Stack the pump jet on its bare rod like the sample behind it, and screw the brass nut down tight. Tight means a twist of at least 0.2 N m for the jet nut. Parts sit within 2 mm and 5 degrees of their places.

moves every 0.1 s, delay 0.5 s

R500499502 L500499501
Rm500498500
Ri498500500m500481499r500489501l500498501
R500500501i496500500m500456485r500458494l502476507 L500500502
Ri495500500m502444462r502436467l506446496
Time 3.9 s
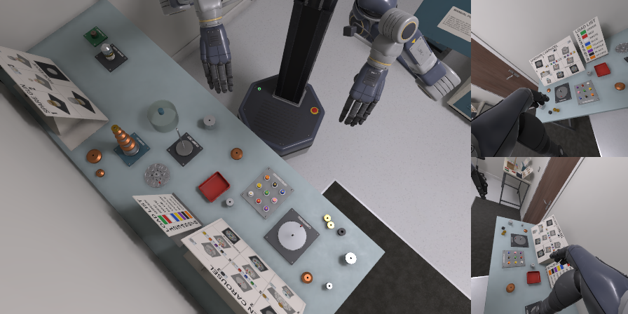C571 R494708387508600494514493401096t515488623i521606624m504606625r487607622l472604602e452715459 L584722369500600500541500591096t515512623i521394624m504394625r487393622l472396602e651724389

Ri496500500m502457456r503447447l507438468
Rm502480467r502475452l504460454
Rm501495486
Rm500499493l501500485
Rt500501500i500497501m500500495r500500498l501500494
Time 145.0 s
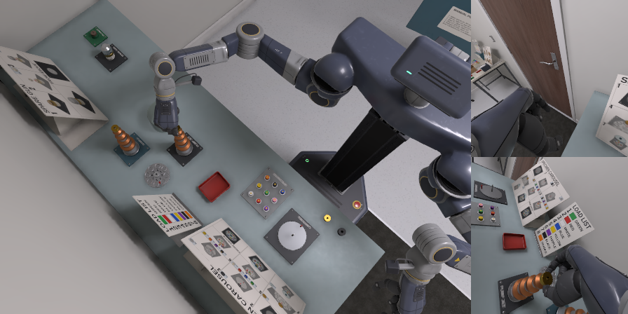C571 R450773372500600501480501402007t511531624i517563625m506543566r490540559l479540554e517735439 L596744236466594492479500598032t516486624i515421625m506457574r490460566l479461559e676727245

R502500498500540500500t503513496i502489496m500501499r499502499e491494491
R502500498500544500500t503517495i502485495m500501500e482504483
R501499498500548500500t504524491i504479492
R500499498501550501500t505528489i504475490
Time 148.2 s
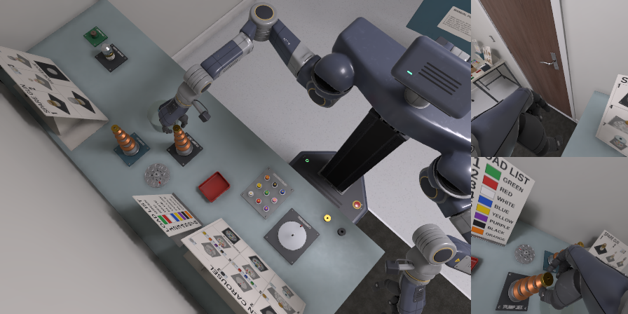C571 R450773372500600500419500442018t515523624i515570625m507544573r490541564l478539559e523731445 L596744235466594493479500598032t516486624i515421625m506457574r490460566l479461559e676727245

R502499500500450500500e471487461
R502499500500451501500
R501498500500454501500e474483450
R502498500501472500500
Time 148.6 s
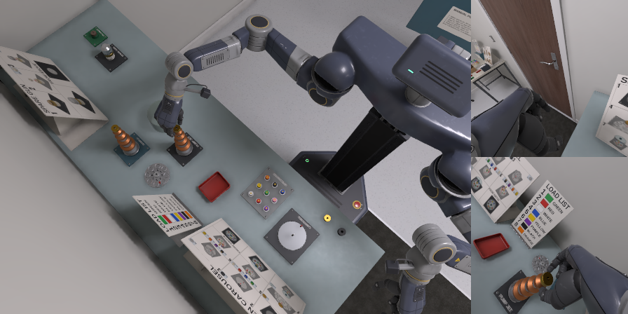C571 R450773372500600500474500404018t515523624i515570625m507544574r490541565l478539560e515738437 L596744236466594492479500598032t516486624i515421625m506457574r490460566l479461559e676727245

R502498501501491500500
hold
R501499502501500501500
hold
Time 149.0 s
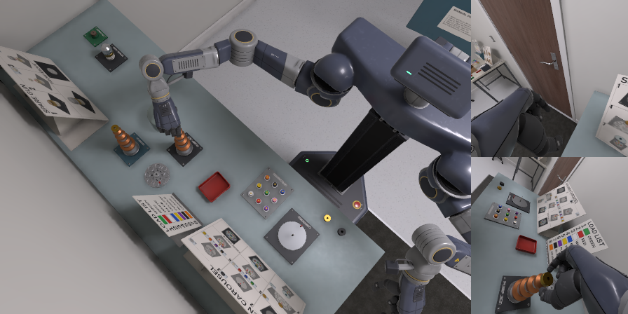C571 R450773372500600499547499412018t515523624i515570625m507544574r490540566l478539560e503732418 L596744235466594492479500598032t516486624i515421625m506457574r490460566l479461559e676727245

Rt500504500i500498500
Ri500497500
R501499501t500504500
Rt500499500i500497500
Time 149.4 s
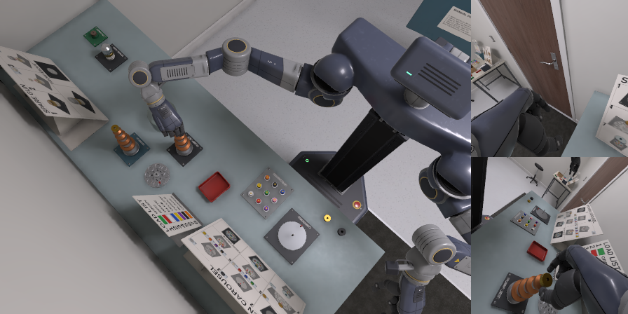C571 R451772372500600499561499421018t515523624i515570625m507544574r490540566l478539560e502731415 L596744236466594492479500598032t516486624i515421625m506457574r490460566l479461559e676727245

Ri500497500
Ri500497500
Rt500501500i500501500
Rt501512498i501491498m500500499r500500499l501501499
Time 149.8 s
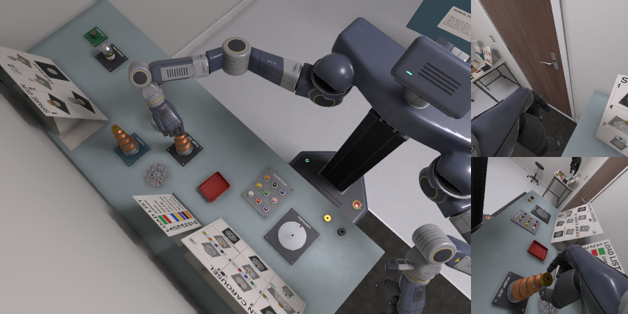C571 R450772372500600500561500421015t515526624i515568625m507544574r490540566l478539560e502731415 L596744235466594492479500598032t516486624i515421625m506457574r490460566l479461559e676727245

Rt503527492i504477492m500500497r500500497l501500497
Rt505538483i507465483
R502499500500503500500t505539481i507463481m500500497r500500497l501500497
R502499500500522500500t505539481m500500497r500500497l501500497
R501499500500541500500t504537483i507465482m500500497e523512544
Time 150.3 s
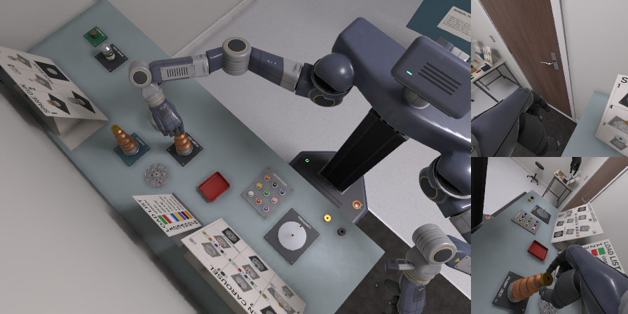C571 R450772372500600500561500421014t515526624i515566625m507544574r490540566l478539560e502731415 L596744235466594492479500598032t516486624i515421625m506457574r490460566l479461559e676727245

R501499501500550500500t504533485i505468485m500500497r500500497l500500498
R501499501499551500500t505529488i504473488m500500497r500501497l500500498e530506543
R500499500499550500500t506524491i503477491m500500497l500500498
R500500500500550500500t508519494i501481494m500500497r500501497l500501498e525490528
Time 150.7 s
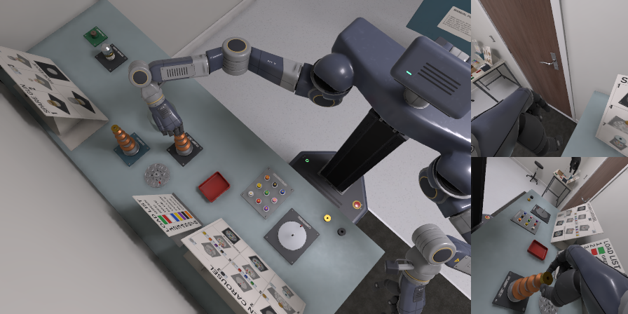C571 R450772372500600500555501417008t515530624i515563624m507544570r490540563l479539556e504732420 L596744235466594493479500598032t516486624i515421625m506457574r490460566l479461559e676727245

R500499500500547500500t508518494i499482494m500500497
R501499500499543500500t507518494i501483494m500501498r500501498
R501500500499541500500t505516495i501485495l500501499e508472506
R501500500500540500500t503515496i502487496r499501499
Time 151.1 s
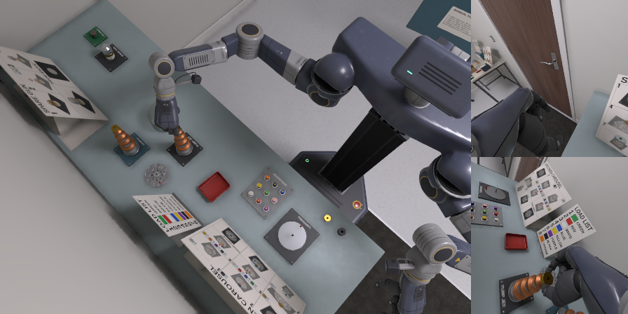C571 R450772372500600500484500401008t511531623i519563625m507544566r490540559l479539554e517735439 L596744236466594492479500598032t516486624i515421625m506457574r490460566l479461559e676727245

R501500500500540500500t503518495i503484495r499502499l500501499e493491493
R501500500500543500500t503519494e484508486
R501500500500547500500l500501500
R500501500500550499500t504520494i502483494e473488469
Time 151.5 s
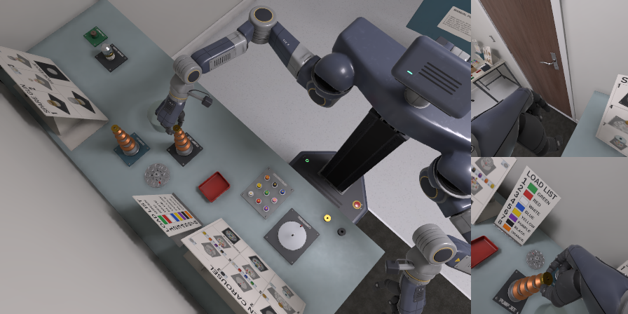C571 R450772372500600500424500435010t515529624i515564625m507544563r490541557l479540552e524725445 L596744235466594492479500598032t516486624i515421625m506457574r490460566l479461559e676727245

R500500501500552499500t504521493i502482493
R500500501501553499500e471486455
R500500501501552499500
R501500501501552499500t504524492i503481493e477497453
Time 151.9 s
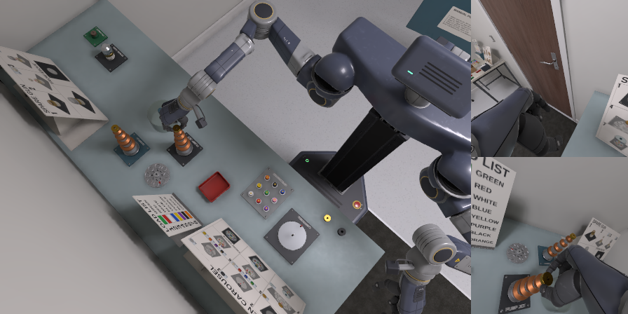C571 R450772372500600500400500493010t515529624i516563625m507545563r490543556l478541551e518723440 L596744235466594492479500598032t516486624i515421625m506457574r490460566l479461559e676727245

R501500501501552499500t505525491i503480492e481497453
R501500501501537499500
R501500501500516499500t506525491e496499486
hold
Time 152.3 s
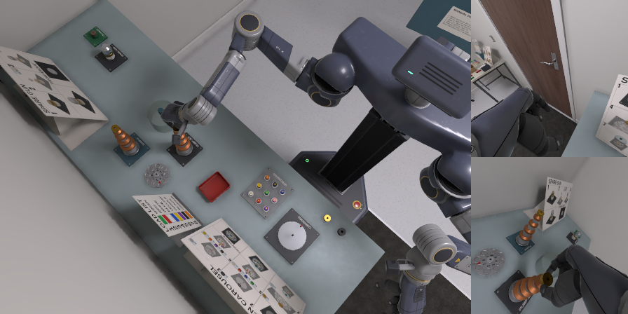C571 R450772372500600499424500565010t514528624i515563624m507545563r490543556l478542551e506718423 L596744235466594492479500598032t516486624i515421625m506457574r490460566l479461559e676727245

hold
R501500501500492499500t505522492i503481493
R501500501500482499500t502510498i502491498e503503512
R500500501500469500500t499500500i500501500
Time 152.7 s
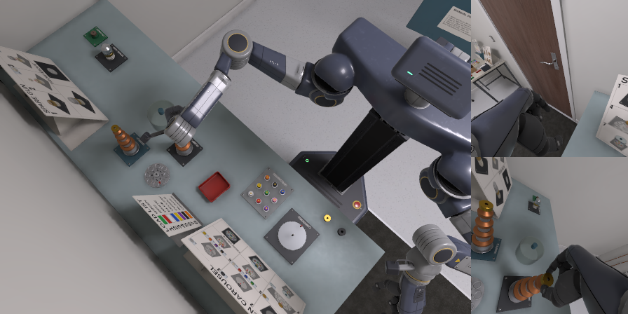C571 R450773372499600500476500597010t514529624i515563624m507545563r490543556l478542551e501717410 L596744235466594493479500598032t516486624i515421625m506457574r490460566l479461559e676727245

R500500501500457500500t498498500i500502500
R500500501500452499500t499497500i500503500
R501501501500451499500i500502500
R501500501500450500500i500501500e526509541
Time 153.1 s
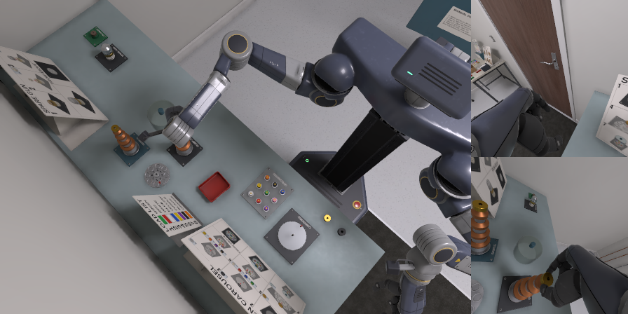C571 R450772372499600500468500595010t516529624i515563625m507545563r490543556l478542551e502717413 L596744235466594492479500598032t516486624i515421625m506457574r490460566l479461559e676727245

R501499501499450500500
R502499500499452500500e526513532
R501499500499454500500t500499500m500500501r500499501l500500501
R501499500500456500500i500502500m500499505r500498503l501498503
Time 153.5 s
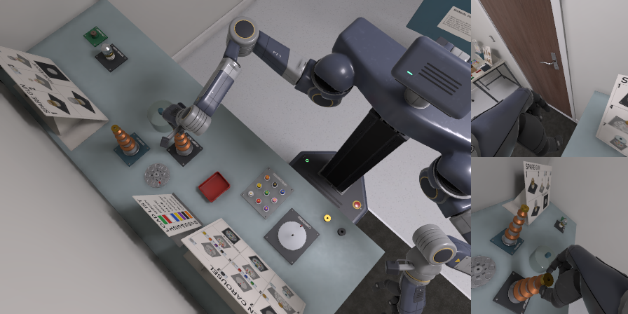C571 R450772372500600500423499564014t515526624i515565625m507545563r490543556l478542551e508717425 L596744235466594493479500598032t516486624i515421625m506457574r490460566l479461559e676727245

R501499501499458500500m500498507r500498506l501497504
R500499501499459500500i500502500m500498508r500498506l501499503
R500499500499458500500i500502501m499500506r500499503l500500502e495521495
R501500500500456500500r500500502l500500502
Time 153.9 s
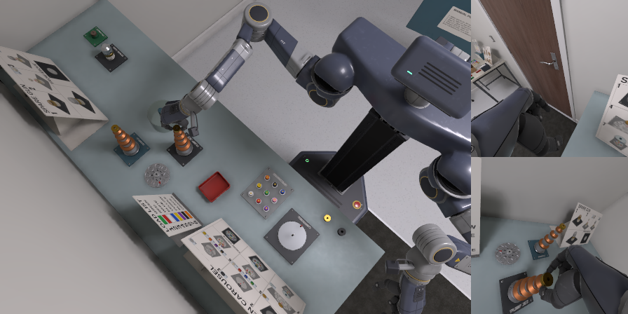C571 R450773372500600501401500485016t515525624i515567625m507545563r490543556l478542551e521723443 L596744236466594492479500598032t516486624i515421625m506457574r490460566l479461559e676727245

R502500500500454500500r500500502
R502500500500452500500m500500502
R501499500500450501500r500500502l501500502e472498466
R502499500500450501500r500500502e469486460
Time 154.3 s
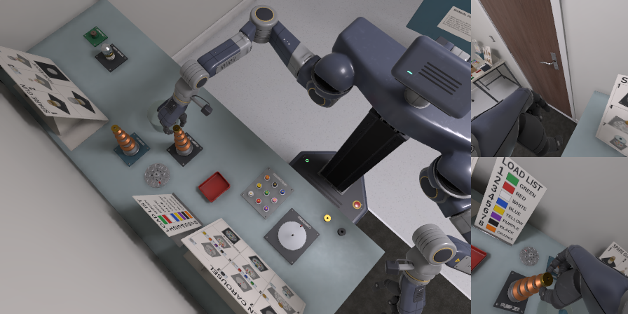C571 R450772372500600500430500429016t514524624i515569625m507542571r490540562l478540555e522733444 L596744235466594493479500598032t516486624i515421625m506457574r490460566l479461559e676727245

R502498500500450501500
R502498500500455501500m500501500l500500502
R502499500501474500500
hold
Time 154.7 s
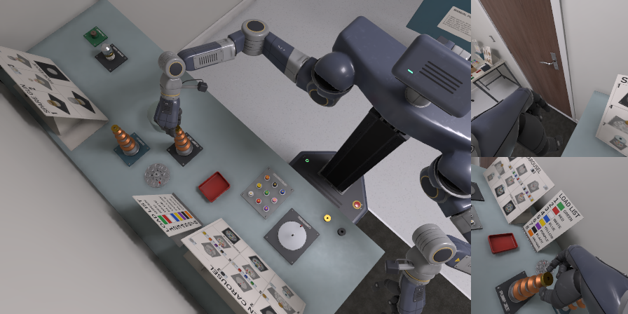C571 R450773372500600500494500400018t514524624i515571626m506543574r490540564l478539557e512737433 L596744236466594492479500598032t516486624i515421625m506457574r490460566l479461559e676727245

R501499502501499500500
hold
hold
Rt501505500i500493500
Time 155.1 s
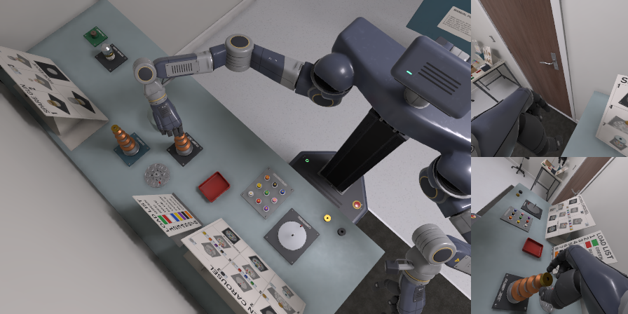C571 R450773371500600498559499419018t514524624i515570626m506543574r490540566l479539559e502732415 L596744235466594492479500598032t516486624i515421625m506457574r490460566l479461559e676727245

hold
hold
R502499501t500504499i500495498
Rt501512497i502487496m500500497r500500498l501500498
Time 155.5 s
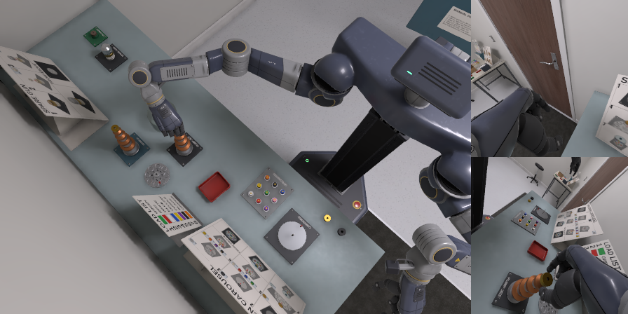C571 R450772372500600499561499421018t514524624i515570626m506544574r490540566l478539560e502732415 L596744236466594492479500598032t516486624i515421625m506457574r490460566l479461559e676727245

Rt502519494i503481493r500500497
R502499500500505500500t502521493i503479492m500500497l501500497e502497506
R502499501500524500500t503523492i504477491m500500497r500500497l501500497
R502499501500542500500t503524491m500500497r500500497
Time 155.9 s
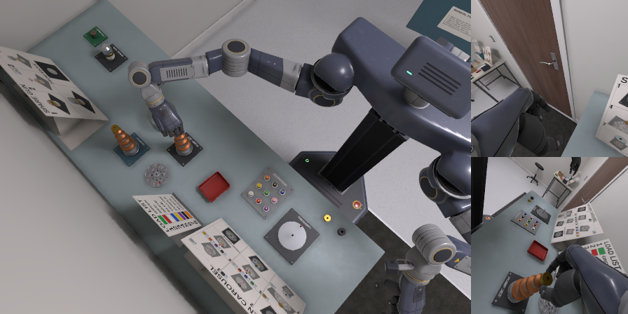C571 R450773372500600500561500421013t515527625i515565626m506544574r490540566l478539560e502732415 L596744235466594492479500598032t516486624i515421625m506457574r490460566l479461559e676727245

R502498502500550500500t504525491i504476491m500500497l500500498e529511548
R502498501500552500500m500500497r500500497l500500498
R501499500500551500500t506523492i503476491m500500497l500500498e531498537
R501499500499549500500t506518494i504481493m500500497r500501497l500501498
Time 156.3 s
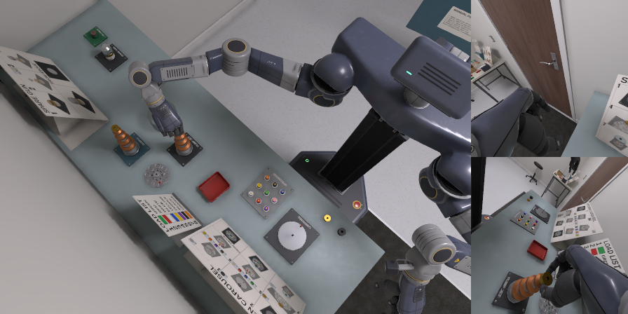C571 R450773371500600500554500416010t514528624i515563625m506544571r490540563l479539557e504732421 L596744235466594493479500598032t516486624i515421625m506457574r490460566l479461559e676727245

R502499500499546501500t506515496i503484495m500500497l500501498
R502499500500543501500t504513497i502487496m500500497r500501498l500501498e514475513
R502499500500542500500t504512497i501488496m500501498r500501498
R502499500500541500500t503511497i501489496l500501499
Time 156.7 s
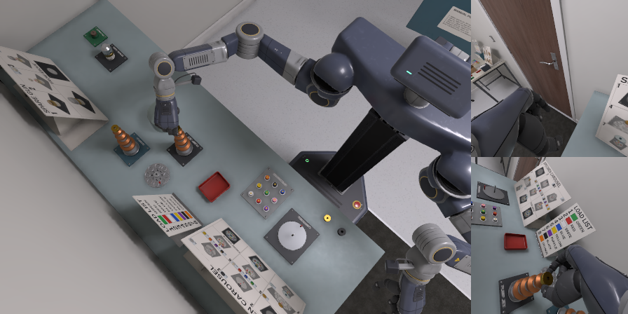C571 R450773372500600501482501402009t513529624i515563625m506544567r490540560l479540554e517734439 L596744236466594492479500598032t516486624i515421625m506457574r490460566l479461559e676727245

R502499500500540500500t503510497i501491497m500501499r500501499e492489491
R501500500500542500500t504512497i502488497r500502499e485497485
R501499500500546501500t504519494i503481493
R501499500501549500500t505527490i505473489
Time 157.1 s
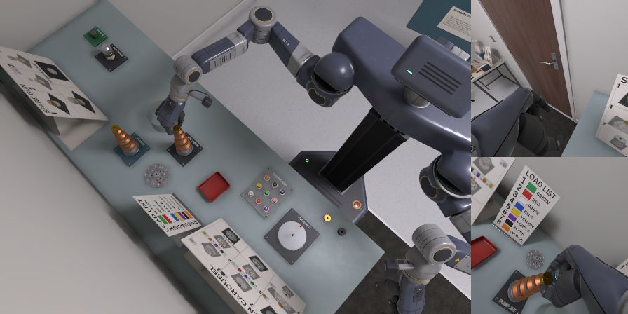C571 R450773372500600500423501436010t514528624i516563625m506544564r490541557l478541552e524725445 L596744236466594492479500598032t516486624i515421625m506457574r490460566l479461559e676727245

R500499499501550500500i505474489e470488460
R500499499501551500500i505474489
R500499499501552500500i505475490e472499453
R500499499501552500500t505525491i504477491e476498452
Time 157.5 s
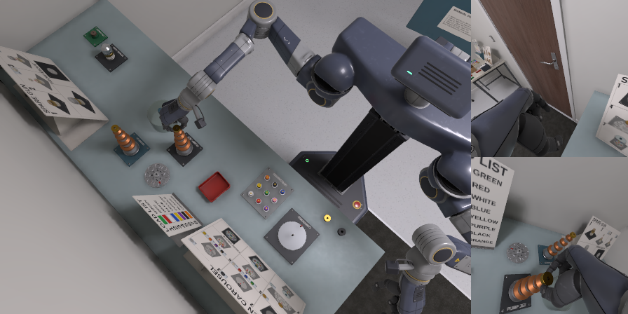C571 R450773372501600499400501494011t515528624i515564625m506545563r490542556l478542551e518720440 L596744236466594492479500598032t516486624i515421625m506457574r490460566l479461559e676727245

R500499500501551500500t505522493i503480493e481498454
R500499500501536500500t505520494i503481494e488497466
R500499500501516500500t506518494i503483494
Rt505516495i502484495
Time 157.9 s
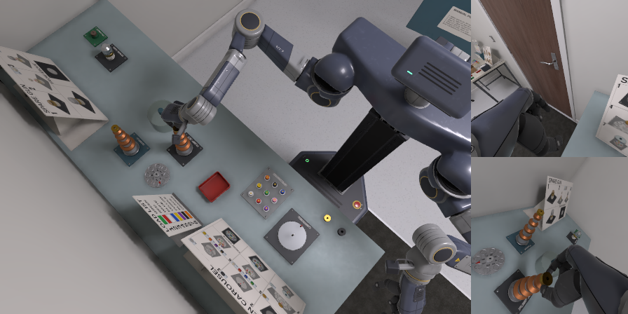C571 R450773372500600499424501565010t514529624i515562625m506545562r490543556l478542551e506717422 L596744235466594492479500598032t516486624i515421625m506457574r490460566l479461559e676727245

Rt505514496i502486495
Rt504512497i502488496
R499499500500494500500t501506499i501495499e500505503
R499499500500486500500t499500500i500501500
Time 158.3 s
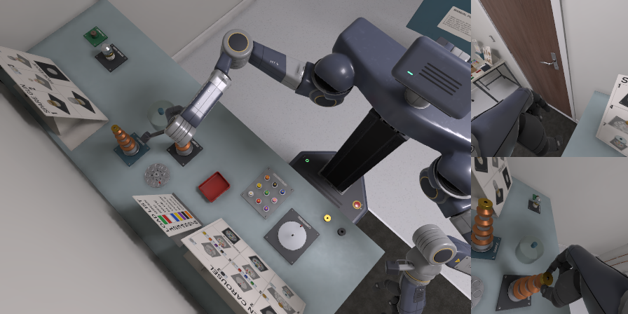C571 R451773372500600500476500597010t514529624i515563625m506545562r490543556l478542551e501716410 L596744235466594493479500598032t516486624i515421625m506457574r490460566l479461559e676727245

R499499501500473501500t499499500i500502500
R499499501499459501500t500497500i500502500e514494532
R500499501499453500500t500497500i500503500
R501499501500451500500t500497500i500503500
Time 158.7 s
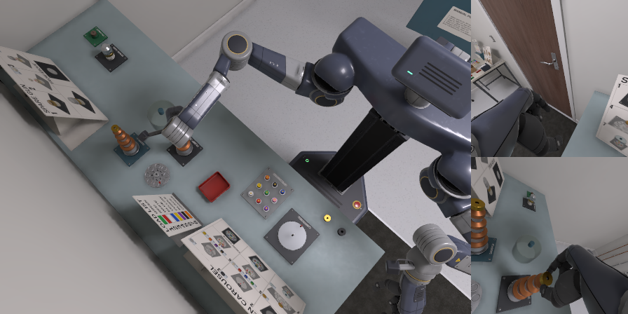C571 R451773372500600500476500597011t515528624i515563625m506545562r490543556l478542551e501717410 L596744235466594492479500598032t516486624i515421625m506457574r490460566l479461559e676727245

R501499500500450501500
R501499499499450501500t500499500i500502500m500499504r500498504l500499501
R501499500499452500500m500498507l501498505e526512533
R500499500500454501500m500499508r500498507l500499504
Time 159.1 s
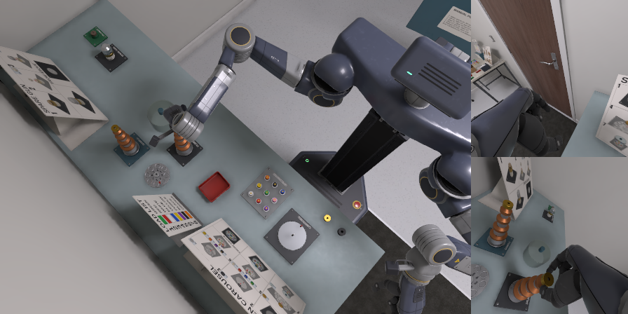C571 R450773372500600500433500575015t515526624i515566625m506545562r490543556l478542551e507716423 L596744235466594493479500598032t516486624i515421625m506457574r490460566l479461559e676727245

R500498500499455501500m500499507l500499503
R501499500499457500500m500500505r500499504l500500502
R500499501499458501500m500500502e503523505
R500499501499458501500m500500502r500500502l501500502
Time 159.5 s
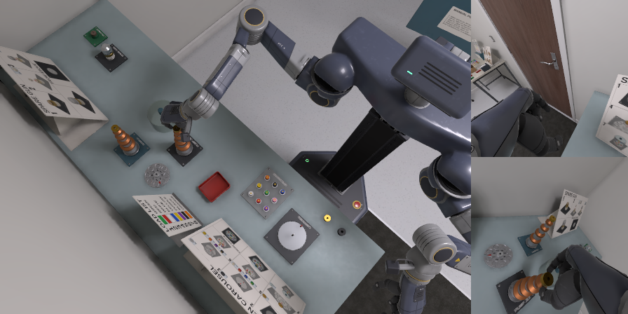C571 R450773372501600500400501509018t515524624i515569625m506545564r490542557l478541552e518720440 L596744236466594492479500598032t516486624i515421625m506457574r490460566l479461559e676727245

R501499500500458500500r500500502
R502500499500455500500l500500502e481515481
R501500500500452501500
R501499500500450501500
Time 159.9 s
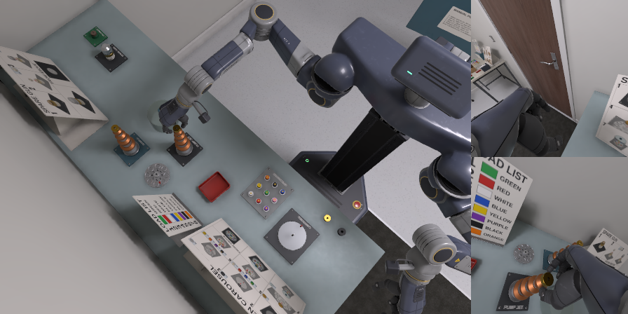C571 R450773372500600501417501444018t514523624i515570625m507543573r490540563l478540556e523730445 L596744235466594492479500598032t516486624i515421625m506457574r490460566l479461559e676727245

R502500500500450500500l500500501e469492460
R502499500500450500500l501499501e471482455
R502498500501452501500
R502498500501468501500
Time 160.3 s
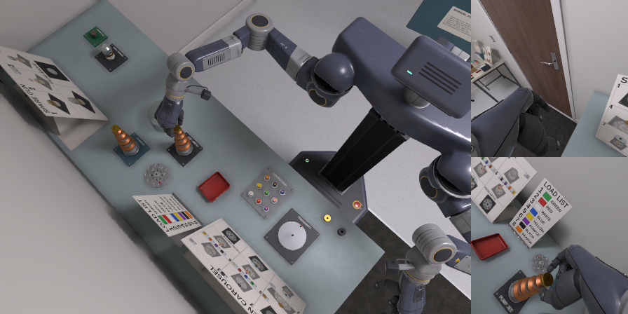C571 R450773372500600500470500405018t514523624i515570625m507543574r490540566l479540558e516737438 L596744236466594492479500598032t516486624i515421625m506457574r490460566l479461559e676727245

R501499501501488500500
R501499502
hold
hold
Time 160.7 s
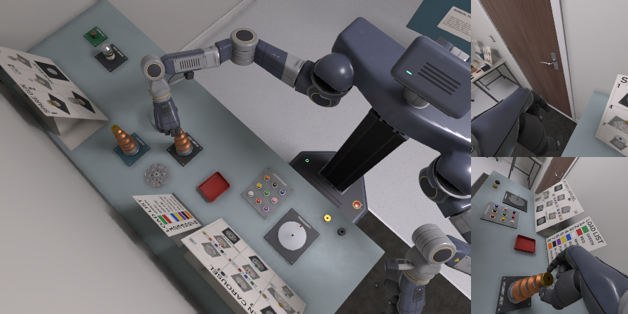C571 R450773372500600499544499410018t514523624i515570625m507543574r490540566l479539559e503732419 L596744236466594492479500598032t516486624i515421625m506457574r490460566l479461559e676727245

hold
Rt501505500i500495500
hold
Ri500495500
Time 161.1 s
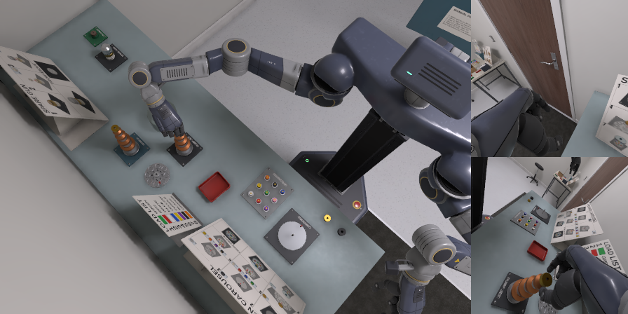C571 R451773371500600500561500421018t514523624i515570625m507543574r490540566l479539560e502731415 L596744235466594492479500598032t516486624i515421625m506457574r490460566l479461559e676727245

Rt500501500
Rt501513496i502488496m500501498r500500499l500501499
Rt502526491i504475490m500500497r500500497l500500497
R502499501500508500500t503532487i505470486m500500497
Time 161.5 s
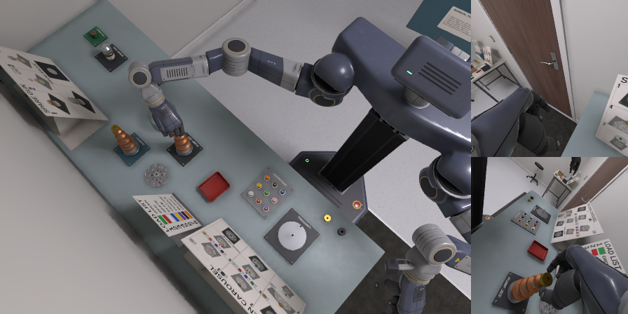C571 R450773371500600500560500420015t515525624i515568625m507543574r490540566l479539560e502731415 L596744235466594492479500598032t516486624i515421625m506457574r490460566l479461559e676727245

R501499501500528500500t504532487m500500497r500500497l501500497e515507532
R501499501500544500500i506470486m500500497r500500497l501501497
R502499501500550500500i503471487m500500497e531510548
R501499500500552501500t507528490i503473489m500500497r500500497l500500498
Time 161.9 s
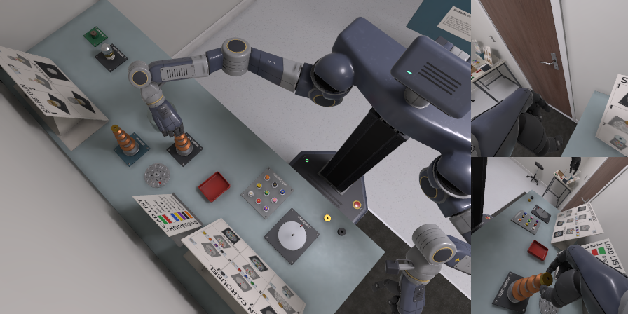C571 R450773372500600500560500420010t515528624i515563625m507544572r491540565l479539558e502731415 L596744236466594492479500598032t516486624i515421625m506457574r490460566l479461559e676727245

R500499500499551501500t507525491i503477491m500500497r499500497l500500498e529495535
R501499500499549500500t507521493i501480492m500500497l500500498
R501499500499545500500t505518494i502484494m500500497r500501498l500501498
R501499500500542500500t504514496i502488496e512473510
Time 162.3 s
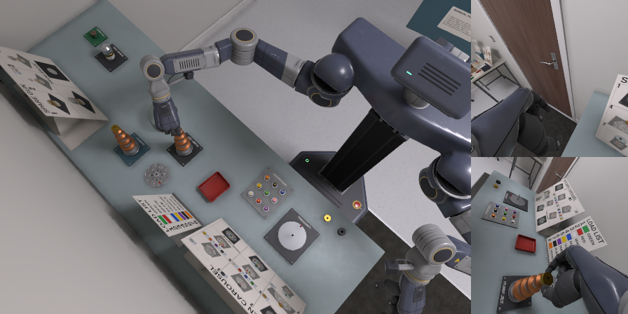C571 R450773372500600501507501400008t512530624i516563625m507543569r491540561l479540555e511735432 L596744236466594492479500598032t516486624i515421625m506457574r490460566l479461559e676727245

R501499500500541500500t503512497i501490497m500501498r500501499l500501499
R501500500500540501500t503513497i502489497r499501499l500501499e499478497
R501500500500540500500t503514496i502487496m500501499e491496492
R501500500500543500500t503517495i502485495r500501499
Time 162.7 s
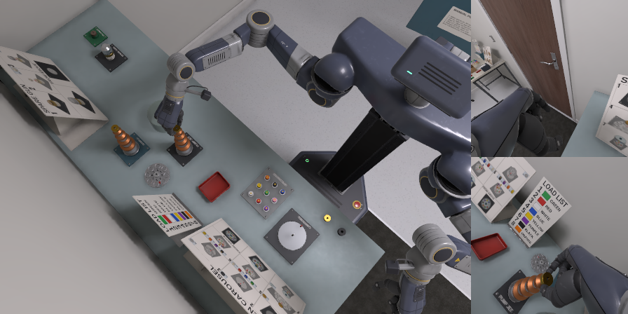C571 R450773372500600500438500422009t515529624i515563625m507543565r490540558l479540552e522730444 L596744236466594492479500598032t516486624i515421625m506457574r490460566l479461559e676727245

R501500500500546500500t504518495i502483495r500502499
R501500500501549500500t504519494i503482494
R500500501501552499500t505519494e470489459
R501500501501552499500t505518494i503483494
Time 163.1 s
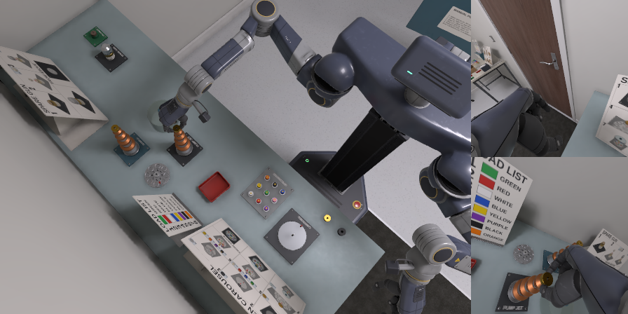C571 R450773372500600500404500472010t515529624i515564625m507544563r490541557l478541551e522722444 L596744235466594492479500598032t516486624i515421625m506457574r490460566l479461559e676727245

R501500501501552500500t505517495i502485495e473500453
R501500501501552499500e477499452
R501500501500550499500
R502499500501533499500t506517495
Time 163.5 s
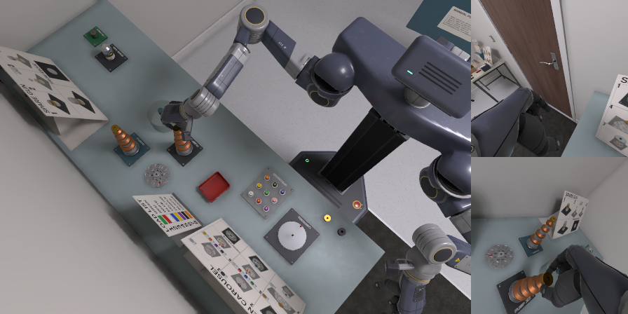C571 R450773372500600499410500544010t514529624i515563625m507545563r490543556l478541551e512717431 L596744235466594492479500598032t516486624i515421625m506457574r490460566l479461559e676727245

R502499500501512499500t507517495i502486495
R502500501
hold
Rt507518495i502485495
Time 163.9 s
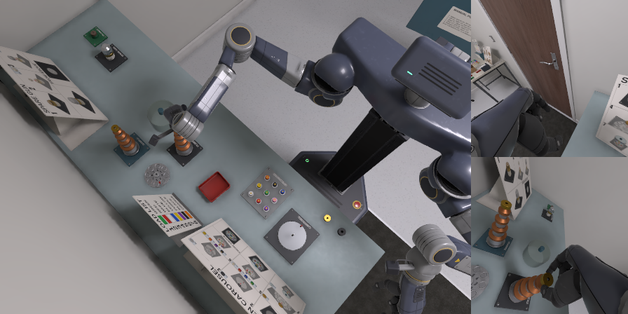C571 R450773372499600499466500594010t513528624i515563625m507545563r490543556l478541551e502717413 L596744235466594492479500598032t516486624i515421625m506457574r490460566l479461559e676727245

R501500500500501500500t507520494i503483495
R501500500500497500500t504511497i501491497e501497501
R501499500500490500500t500501500i500499500e503494506
R501499501500479500500t500498500i500501500
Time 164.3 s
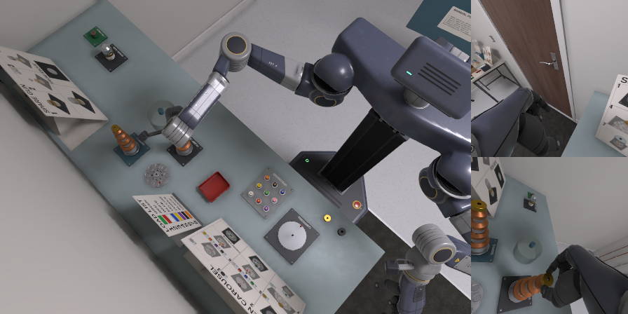C571 R450773372500600500476500597010t513528624i515563625m507545563r490543556l478541551e501718410 L596744236466594492479500598032t516486624i515421625m506457574r490460566l479461559e676727245

R500500501500464500500t500497500i500502500
R500500501500455500500t500496500i500503500e518493537
R501499501499452500500t500495500i500505500m500499502r500499502l500499501
R501499501499452500500t501496500i500505500m500499506r500498504l500499503e524500539
